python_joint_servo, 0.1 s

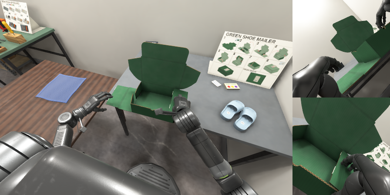R joints 23 11 -50 114 -10 -81 47, 439 7 90, 25 8 -97, 96 11 25, 85, tips 14 0 125, 21 99 125, 4 101 124, -13 91 121, -27 92 108. L joints -16 17 35 90 112 -57 -92, 377 403 34, 70 -31 -65, -59 26 -76, 85, tips 15 3 124, 21 -97 125, 4 -97 125, -12 -97 122, -27 -94 107. Torso joints 320. Base. Head 20 51. Camera 67 28 625, 58 22 -79, 35 -94 -1
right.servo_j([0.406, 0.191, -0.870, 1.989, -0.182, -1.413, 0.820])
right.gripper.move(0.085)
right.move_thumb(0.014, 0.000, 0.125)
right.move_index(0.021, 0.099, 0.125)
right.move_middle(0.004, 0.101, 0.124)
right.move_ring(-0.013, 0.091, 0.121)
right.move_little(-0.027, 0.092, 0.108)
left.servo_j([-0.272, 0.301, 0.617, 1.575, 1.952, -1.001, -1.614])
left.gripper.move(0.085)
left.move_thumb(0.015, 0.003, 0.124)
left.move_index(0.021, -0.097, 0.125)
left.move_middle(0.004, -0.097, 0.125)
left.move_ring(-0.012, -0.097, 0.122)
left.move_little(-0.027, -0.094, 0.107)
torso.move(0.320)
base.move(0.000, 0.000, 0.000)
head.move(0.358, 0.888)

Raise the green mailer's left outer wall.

right.servo_j([0.407, 0.186, -0.868, 1.959, -0.155, -1.422, 0.814])
right.gripper.move(0.069)
right.move_thumb(0.016, 0.016, 0.126)
right.move_index(0.021, 0.087, 0.127)
right.move_middle(0.004, 0.090, 0.125)
right.move_little(-0.027, 0.093, 0.107)
left.servo_j([-0.171, 0.248, 0.618, 1.441, 2.001, -1.039, -1.748])
left.move_little(-0.028, -0.097, 0.106)
head.move(0.360, 0.886)
